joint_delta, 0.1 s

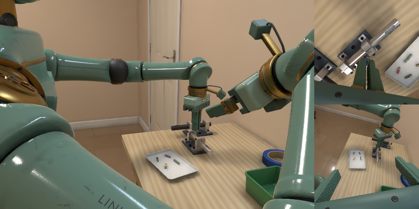R joints 63 49 -26 107 -94 92 -89, 497 -162 306, 11 88 -46, 92 9 39, 110. L joints 89 21 -75 60 -143 115 -63, 630 172 94, 0 -1 -100, -89 -46 0, 5. Torso joints 266. Camera 155 -549 439, 39 87 -29, 91 -40 0

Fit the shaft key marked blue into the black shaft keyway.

L489547518522486510610496
